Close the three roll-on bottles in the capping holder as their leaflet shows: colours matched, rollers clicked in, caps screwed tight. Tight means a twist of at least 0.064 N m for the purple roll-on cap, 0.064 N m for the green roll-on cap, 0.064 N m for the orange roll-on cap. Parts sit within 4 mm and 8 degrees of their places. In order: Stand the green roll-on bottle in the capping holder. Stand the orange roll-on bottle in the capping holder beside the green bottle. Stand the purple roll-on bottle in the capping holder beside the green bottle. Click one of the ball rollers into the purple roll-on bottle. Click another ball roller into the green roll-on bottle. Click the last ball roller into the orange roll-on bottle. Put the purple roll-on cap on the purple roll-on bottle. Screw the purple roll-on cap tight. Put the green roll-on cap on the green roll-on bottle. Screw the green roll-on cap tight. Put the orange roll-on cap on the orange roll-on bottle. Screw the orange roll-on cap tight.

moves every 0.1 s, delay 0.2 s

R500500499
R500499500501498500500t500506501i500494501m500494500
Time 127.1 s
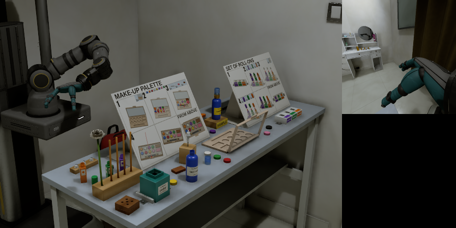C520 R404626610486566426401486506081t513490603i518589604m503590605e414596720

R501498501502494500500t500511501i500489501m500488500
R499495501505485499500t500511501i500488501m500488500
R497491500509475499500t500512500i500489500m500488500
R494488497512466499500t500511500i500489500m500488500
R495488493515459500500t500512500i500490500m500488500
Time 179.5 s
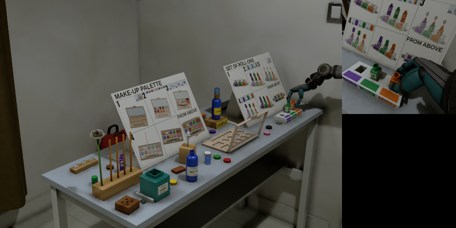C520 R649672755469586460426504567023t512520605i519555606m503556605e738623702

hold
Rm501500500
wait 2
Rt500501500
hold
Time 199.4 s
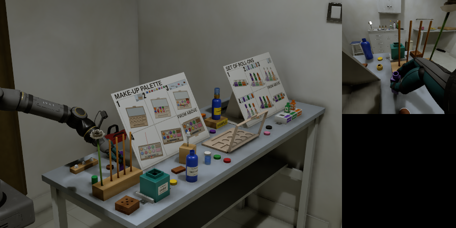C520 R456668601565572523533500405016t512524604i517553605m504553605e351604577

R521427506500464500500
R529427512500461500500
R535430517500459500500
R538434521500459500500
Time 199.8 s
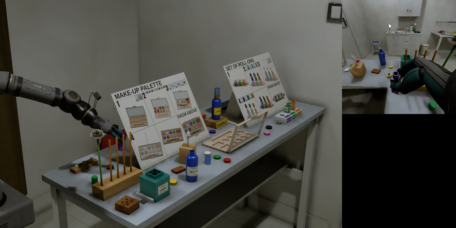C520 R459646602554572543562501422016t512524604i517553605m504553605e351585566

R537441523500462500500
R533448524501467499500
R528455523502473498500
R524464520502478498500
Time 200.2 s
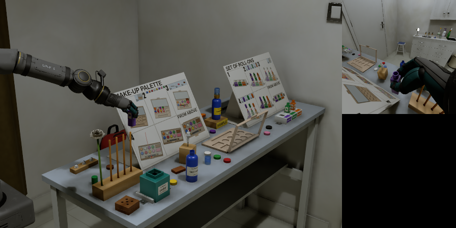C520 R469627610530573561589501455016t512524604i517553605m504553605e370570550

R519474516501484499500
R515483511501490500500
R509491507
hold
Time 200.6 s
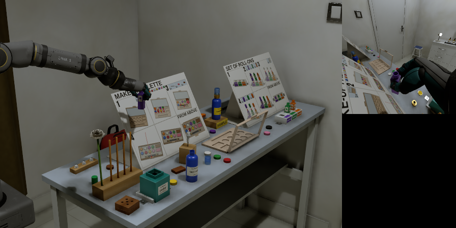C520 R476616616516573567597499477016t512524604i517553605m504553605e381569544

R502499501
hold
R501500500500499500500
hold
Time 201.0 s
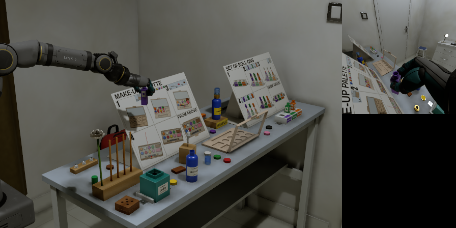C520 R478614617514572568598500480016t512524604i517553605m504553605e382569543

hold
R500500500
hold
B500499501
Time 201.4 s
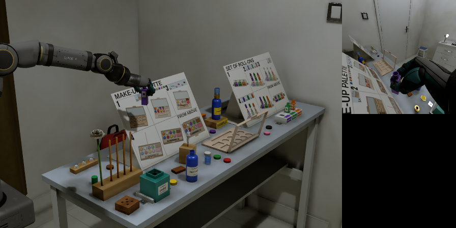C520 R478614617513572568598500481016t512524604i517553605m504553605e383569543

B500494504
B499487509
B498480515
B498473520
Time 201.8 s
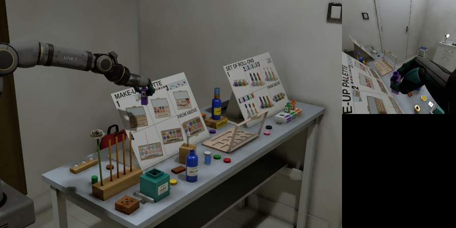C520 R478614618513572568598500482016t512524604i517553605m504553605e384569542

B498466525
B497460530
B497454534
B497448538
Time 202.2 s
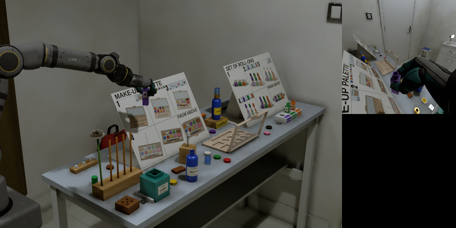C520 R479614616509572569599500487016t512524604i517553605m504553605e388569537

B497442542
B497437546
B497433549
B497430552
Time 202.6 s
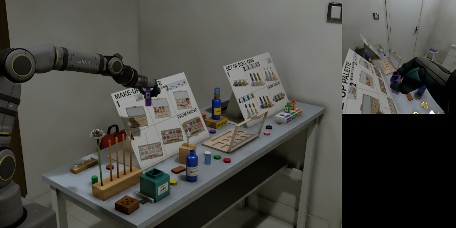C520 R482614614501572569600500498016t512524604i517553605m504553605e400569526

Rt501516495 B497427554
B497425556
B497423557
B497422558
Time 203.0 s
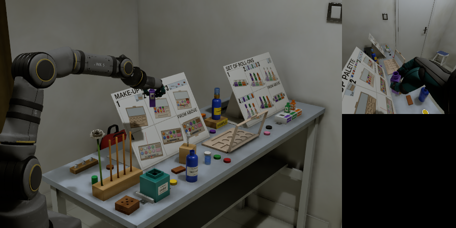C520 R486614612490572568599500515016t512524604i517553605m504553605e422569510

B497421558
B497421558
B497422557
B497424556
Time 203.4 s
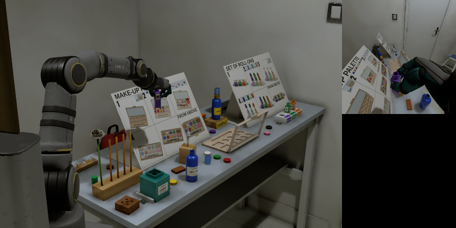C520 R490614610480572566596500529016t512524604i517553605m504553605e438569502

B497427554
B497430552
B497433550
B497437547
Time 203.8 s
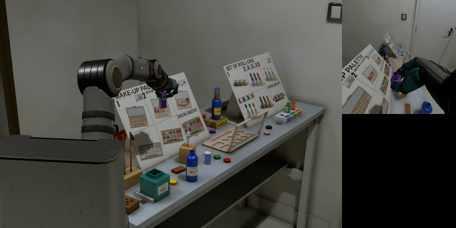C520 R495614610469572562589500545016t512524604i517553605m504553605e466569493

B497441543
B497447539
B497452535
B497459531
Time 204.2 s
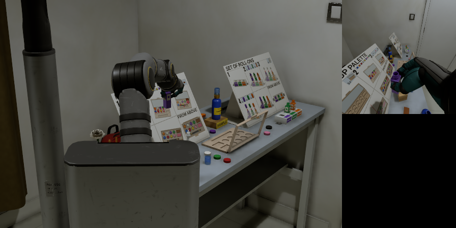C520 R498614609462572558584500555016t512524604i517553605m504553605e480569490

B498465526
B498472521
B498478516
B499485511
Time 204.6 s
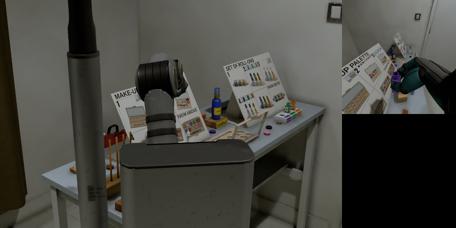C520 R501614610457572555579500562016t512524604i517553605m504553605e493569489

B500492506
hold
hold
hold
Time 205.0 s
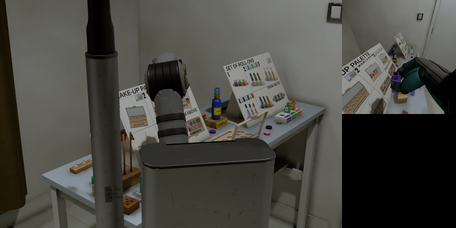C520 R502614610456572553577500564016t512524604i517553605m504553605e498569489

hold
hold
B500499501
B501496502
B502491503
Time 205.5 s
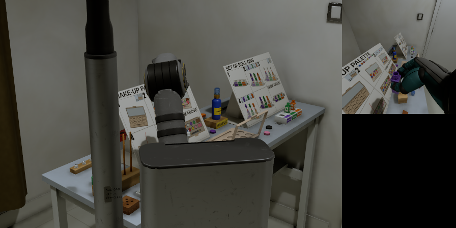C520 R501614610456572553577500564016t512524604i517553605m504553605e499569489

Rt503515495 B503486505
B503482506
B504478508
B505473510
